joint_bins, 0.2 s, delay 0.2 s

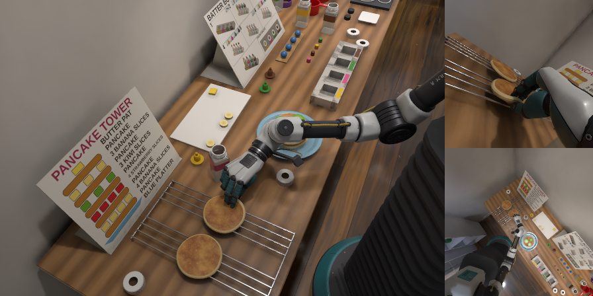R joints 19 8 79 64 -49 -61, 597 -135 907, 44 36 -82, 63 53 57, 3, tips 15 37 126, 24 56 126, 7 53 127, -10 40 66, -22 39 60. Torso joints 455. Base. Camera 658 367 1760, -5 -63 -77, -99 13 -4

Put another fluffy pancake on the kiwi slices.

134 124 138 113 119 146 0 128 131 128 128 129 128 128 128 128 128 128 128 128 128 128 128 128 128 128
